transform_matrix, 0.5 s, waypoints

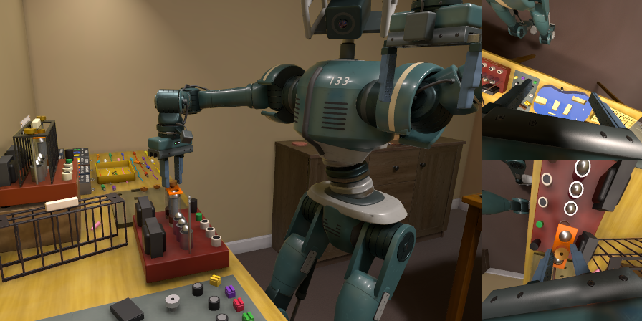R 434 -204 154, 0 0 -100, 96 30 0, 33. L 252 332 408, 0 0 -100, 0 100 0, 110. Base. Camera 767 612 437, -54 -80 -25, -83 56 2
right matrix: -0.296 0.955 -0.003 0.434 0.955 0.296 -0.003 -0.204 -0.002 -0.004 -1.000 0.154; gripper: 0.033
left matrix: -1.000 -0.001 0.002 0.252 -0.001 1.000 -0.001 0.332 -0.002 -0.001 -1.000 0.408; gripper: 0.110
base: 0.000 0.000 0.000

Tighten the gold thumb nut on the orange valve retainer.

right matrix: -0.979 0.205 -0.004 0.434 0.205 0.979 -0.004 -0.205 0.004 -0.005 -1.000 0.154
